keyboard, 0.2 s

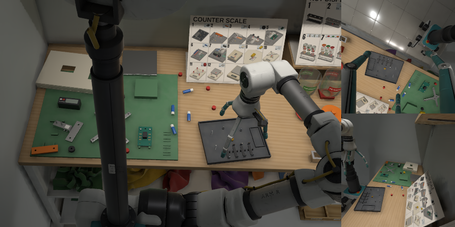R 274 1111 729, 0 100 0, -100 0 5, 175, tips 0 -96 200, 83 48 200, -83 48 200. Base. Camera 2161, 4 81 59, 100 -5 0

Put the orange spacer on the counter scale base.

> d3 f1 B 0 23 0.0
